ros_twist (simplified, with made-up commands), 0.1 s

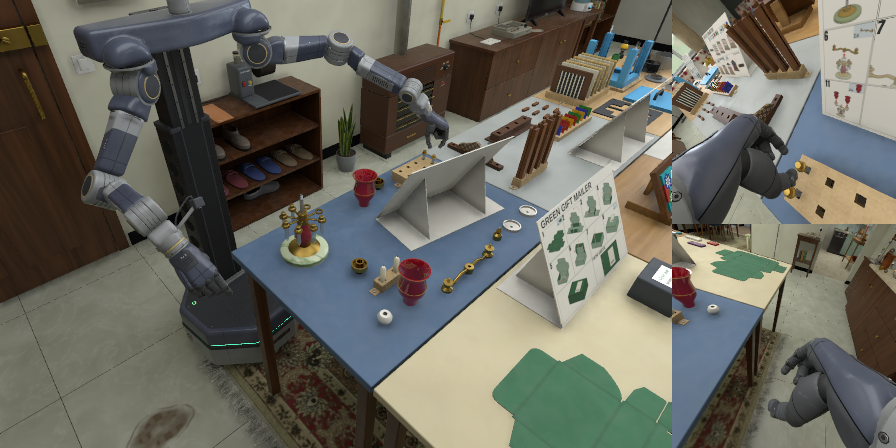R 548 -359 153, 7 40 -91, 98 -20 -1, 24, tips 15 19 124, 15 74 125, 7 44 74, -10 40 66, -21 39 59. L 539 627 121, 0 -1 -100, -70 -71 1, 12, tips 15 -28 124, 15 -66 125, 6 -44 74, -10 -40 66, -22 -40 59. Base. Camera 1230 -719 917, -52 58 -63, 75 66 0

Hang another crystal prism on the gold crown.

right_twist: {linear: {x: 0.000, y: 0.000, z: 0.000}, angular: {x: 0.00, y: 0.00, z: 0.00}}
right_gripper: {position: 0.024}
right_thumb: {thumb_x: 0.000, thumb_y: 0.000, thumb_z: 0.000}
right_index: {index_x: 0.000, index_y: 0.000, index_z: 0.000}
right_middle: {middle_x: 0.000, middle_y: 0.000, middle_z: 0.000}
right_ring: {ring_x: 0.000, ring_y: 0.000, ring_z: 0.000}
right_little: {little_x: 0.000, little_y: 0.000, little_z: 0.000}
left_twist: {linear: {x: -0.004, y: 0.010, z: 0.000}, angular: {x: 0.00, y: 0.00, z: 0.00}}
left_gripper: {position: 0.012}
left_thumb: {thumb_x: 0.000, thumb_y: 0.000, thumb_z: 0.000}
left_index: {index_x: 0.000, index_y: 0.000, index_z: 0.000}
left_middle: {middle_x: 0.000, middle_y: 0.000, middle_z: 0.000}
left_ring: {ring_x: 0.000, ring_y: 0.000, ring_z: 0.000}
left_little: {little_x: 0.000, little_y: 0.000, little_z: 0.000}
cmd_vel: {linear: {x: 0.000, y: 0.000}, angular: {z: 0.00}}
